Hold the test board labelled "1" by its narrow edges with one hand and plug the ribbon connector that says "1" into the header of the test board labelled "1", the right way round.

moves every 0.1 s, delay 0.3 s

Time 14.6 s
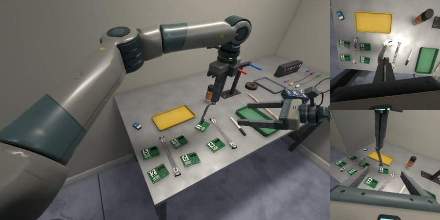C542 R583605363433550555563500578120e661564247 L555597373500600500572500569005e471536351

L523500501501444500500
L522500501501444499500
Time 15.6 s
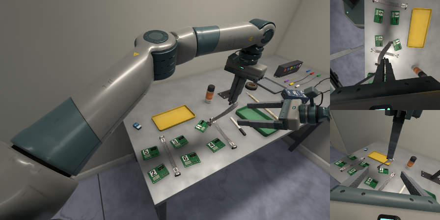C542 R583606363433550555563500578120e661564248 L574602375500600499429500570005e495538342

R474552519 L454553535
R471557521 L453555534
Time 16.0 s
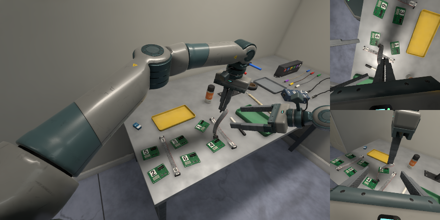C542 R578615366433550554563500578117e659568252 L567618383500600500422500563005e491545345

R465553526e471533539 L481547512
R464545527e470529538 L489535507
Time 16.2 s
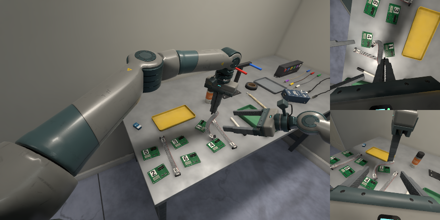C542 R573627371433550554563500578117e655575259 L558629389500600500422500563005e483553349

R468533524 L494520502
R475522518501500499500
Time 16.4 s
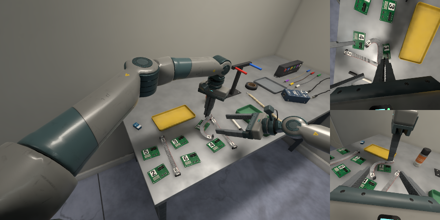C542 R567636375433550554563500578113e651580265 L555637392500600499422500563005e481558350

R484511511 L498502499
hold
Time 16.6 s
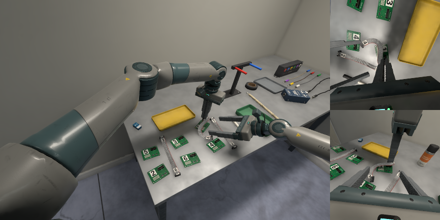C542 R562643380432550554563501578113e646584271 L554642393500600500422500563005e481560350

hold
hold
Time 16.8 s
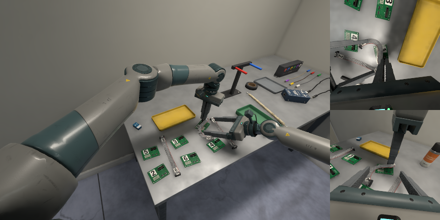C542 R559645382432550554563500578113e645586272 L554643393500600500422500563005e481561350

hold
hold
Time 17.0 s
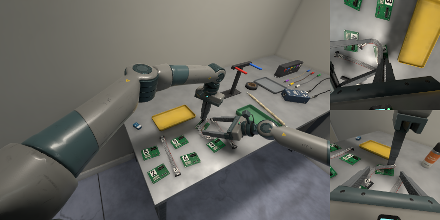C542 R558646383433550554563500578113e643586274 L554643393500600500422500563005e481561350

hold
hold
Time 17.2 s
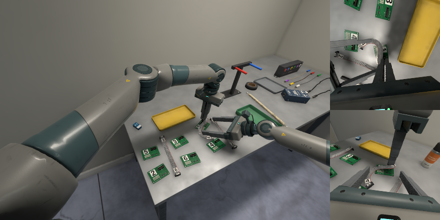C542 R558646383433550555563500578113e643586274 L554643393500600500422500563005e481561350

hold
hold
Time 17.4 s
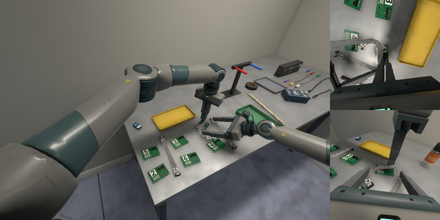C542 R558646383433550555563500578113e643586274 L554643393500600500422500563005e481561350

hold
R498500500500500500476
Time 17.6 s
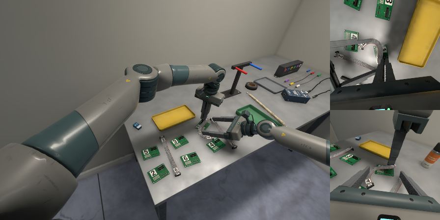C542 R558646383433550555563500578113e643586274 L554643393500600500422500563005e481561350

R496502501 L499500499
R494505502
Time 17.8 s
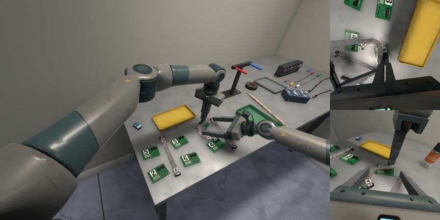C542 R558646383433550555563500578113e643586274 L554643393500600500422500563005e481561350

R493507504 L498502498
R492508505 L498502498
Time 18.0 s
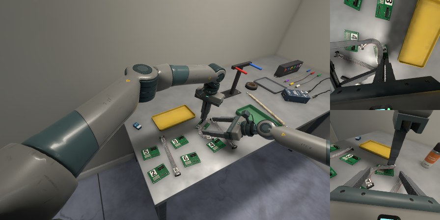C542 R558646383433550555563500578092e643586275 L554643393500600500422500563005e481561350

R492507505 L498503498
R492504505 L498503499
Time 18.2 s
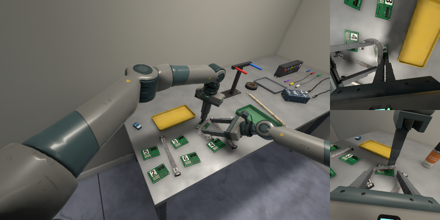C542 R557647383433550554563500578089e642587275 L554643393500600500422500563005e481561350

R493502504 L498503499
hold
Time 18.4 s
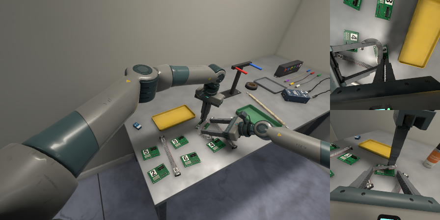C542 R556649384433550554563500578089e641589276 L554644393500600500422500563005e481561350

L499502498
hold
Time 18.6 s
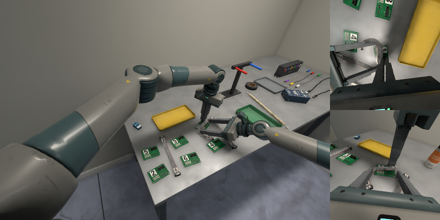C542 R555650385433550554563500578089e640590277 L554644393500600500422500563005e481562350

R498499499500501500484
L498500499
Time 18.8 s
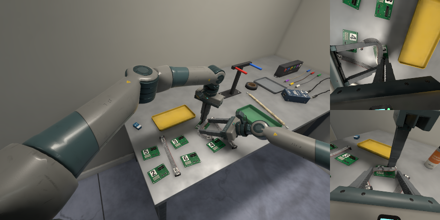C542 R555650386433550554563500578089e639590278 L554645393500600500422500563005e481562350

hold
hold
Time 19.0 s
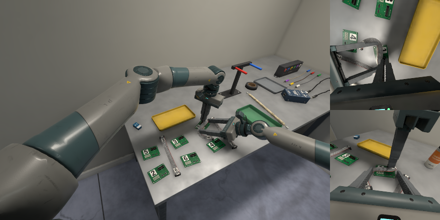C542 R555650386433550555563500578079e639590278 L554645393500600500422500563005e481562350

hold
hold
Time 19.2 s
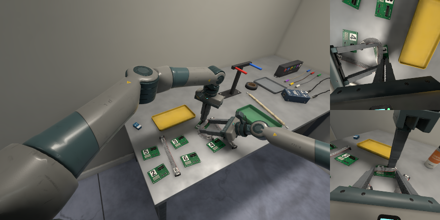C542 R554650386433550555563500577079e639589278 L554645393500600500422500563005e481562350

hold
R499500499
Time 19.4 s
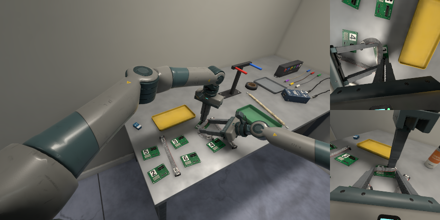C542 R554650386433550555563500577079e639589278 L554645393500600500422500563005e481562350

hold
R499501499
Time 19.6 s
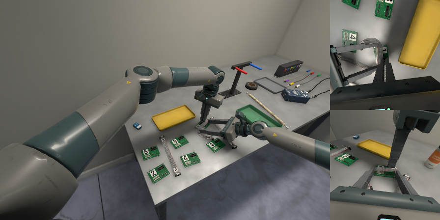C542 R554650386433550555563500577079e639589278 L554645393500600500422500563005e481562350

hold
hold
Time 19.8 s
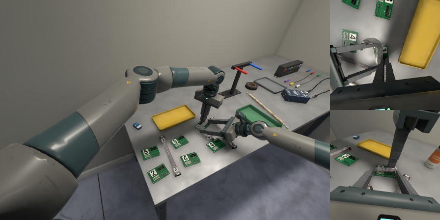C542 R554650386433550555563500577079e639589278 L554645393500600500422500563005e481562350

L499499499500500499500
L498499499
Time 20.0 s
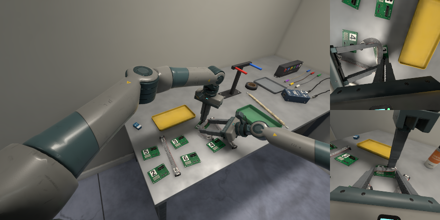C542 R554650386433550555563500577079e639590278 L554645393500600500422500563005e481562350

L498500500
hold
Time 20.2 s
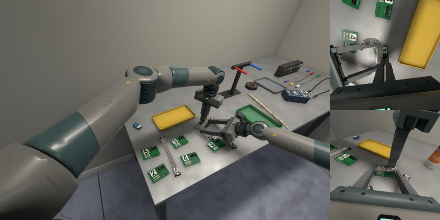C542 R554650386433550555563500577079e639590278 L554645393500600500422500563005e481562350

L498502499
L499502499
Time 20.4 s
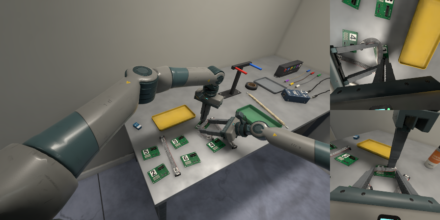C542 R554650386433550555563500577079e639590278 L554645393500600500422500563005e481562350

L499504499
L499505499
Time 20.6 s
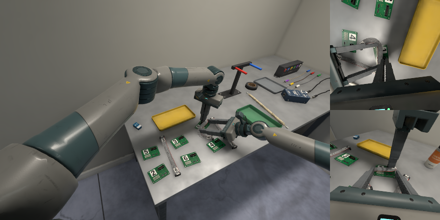C542 R554650386433550555563500577079e639590278 L554646393501600500422501563005e481562350

L499507499
L498509499
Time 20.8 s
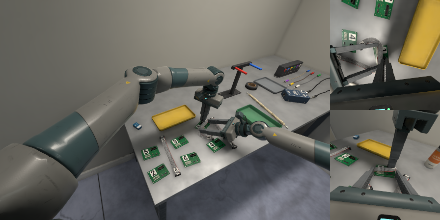C542 R555650386433550555563500577079e639590278 L554646393501600500422501563005e481563350

L498511499
L498513499
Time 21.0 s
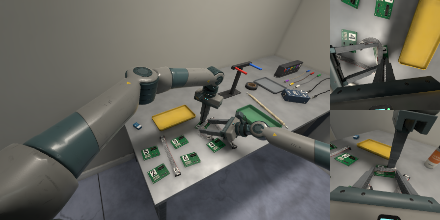C542 R555650386433550555563500577079e639590278 L554646393501600500422501563005e481563350

L498514499
L499515499
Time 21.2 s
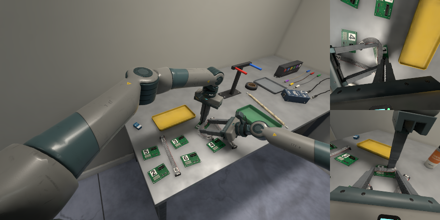C542 R555650386433550555563500577079e639590278 L554647393501600500422501563005e481564350

hold
hold
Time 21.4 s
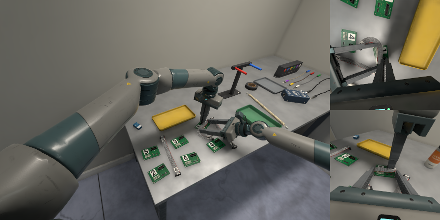C542 R555650386433550555563500577079e639590279 L554648394501600500422501563005e482564350

hold
L498507499
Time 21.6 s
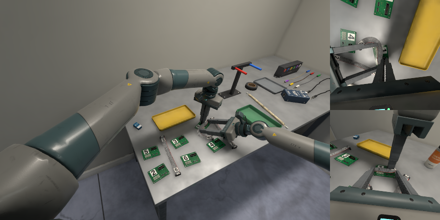C542 R555650387433550555563500577079e639590279 L554648394501600500422500563005e482564350

L498503499
L498499499
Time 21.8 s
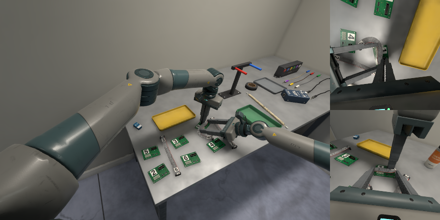C542 R555650387433550555563500577079e639590279 L554648394501600500422500563005e482564350

L498496498
L498495498
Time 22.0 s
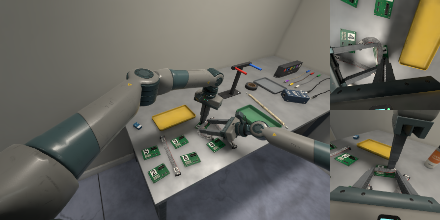C542 R555650387433550555563500577079e639590279 L554648394501600500422500563005e482564350

hold
L499495498500501500500
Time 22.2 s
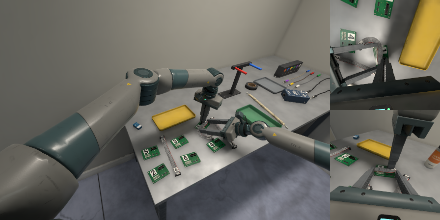C542 R555650386433550555563500577079e639590278 L554647393501600500422500563005e481564350

hold
hold
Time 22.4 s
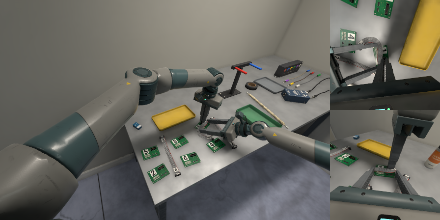C542 R554650386433549555563500577079e639590278 L554647393501600500422500563005e480563350

L499496499
hold
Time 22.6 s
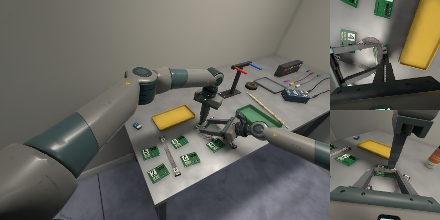C542 R554650386433549555563500577079e639590277 L553647393500600500423500563005e480563350

L499498499
L498500499
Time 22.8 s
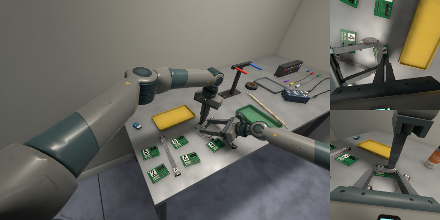C542 R554650386433549555563500577079e639590277 L554647393500600500423500563005e480563350

L498500499500500500513
L498500499
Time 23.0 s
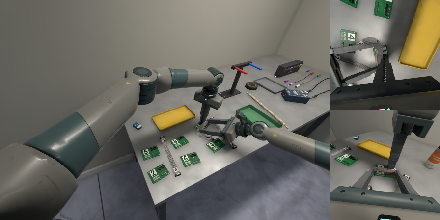C542 R554650386433549555563500577079e639590277 L554647393501600500423500564005e480563350

hold
hold
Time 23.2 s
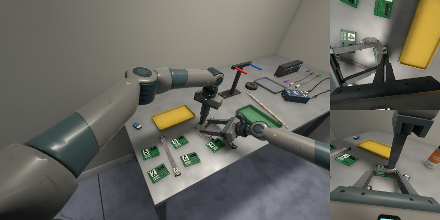C542 R554650386433549555563500577079e639590278 L554647393501600500423500564018e481563350

hold
hold
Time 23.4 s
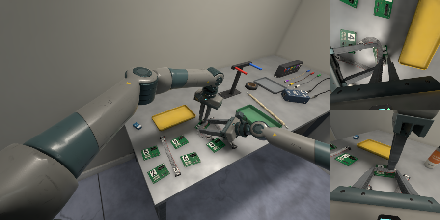C542 R555650386433550555563500577079e639590278 L554647393501600500423500563018e481563350

R499500499499500500511 L499495498500500500504
R499499499 L499487498
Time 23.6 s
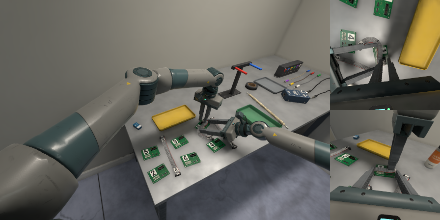C542 R555650386433550555563500577079e639590278 L554647393501600500423500563018e481564350

R499498499 L496473499500500500516
L492457501
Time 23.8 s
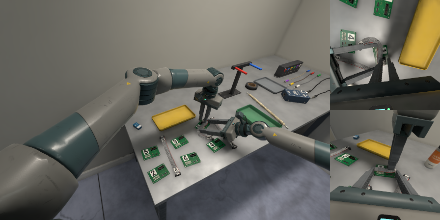C542 R555650386433550555563500577081e639590278 L554647393500600500423500563022e481563350

R501495497 L484446503500500500523
R506492493 L477441505
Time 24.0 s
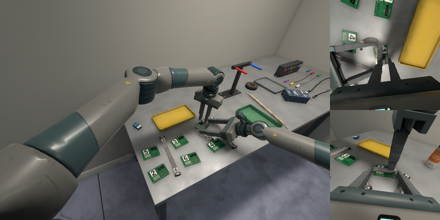C542 R555650386433550555563500577090e639590278 L554645393500600500423500564036e480563350

R515485486500500499513 L474447505499500500509
R526476478 L476458505e481475503
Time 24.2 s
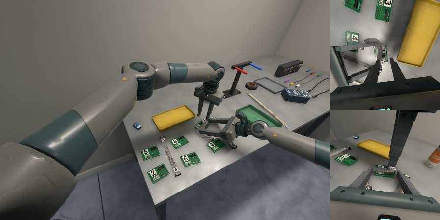C542 R554650386433550555563501577090e639589278 L552638393500600500423500563052e479559351

R534468473501499500519 L483472503
R539464472 L490484501
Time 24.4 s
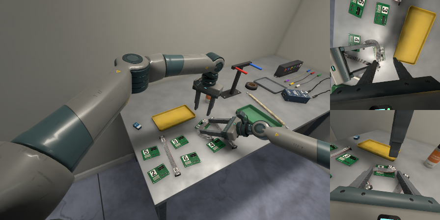C542 R557648384433550555564500577102e642588276 L548627394501600501423500563070e473551353

R536465475500499500507
R528470481
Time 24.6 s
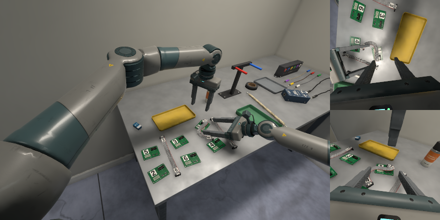C542 R561645381433550555564500577117e644586274 L546622395501600500423500563070e471549353

R518479487
R508488493500500500500
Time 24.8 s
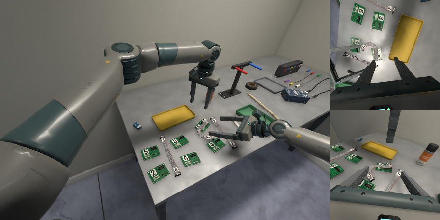C542 R569638376433550555563500577128e650582265 L544620396500600500423500564070e469546353

hold
hold
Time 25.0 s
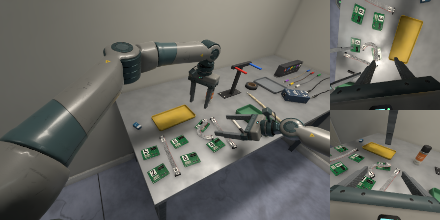C542 R572634374433550555563500578128e653579262 L544620396500600500423500563070e469546353

hold
hold
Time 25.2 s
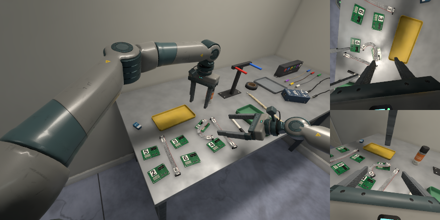C542 R573633373433550555563500578128e653579261 L544620396500600500423500563070e469546353

hold
hold
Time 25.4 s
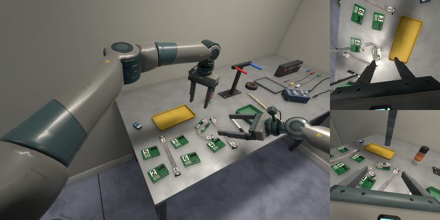C542 R573633373433550555563500578128e653579260 L544620396500600500423500563070e469546353

hold
R499499499
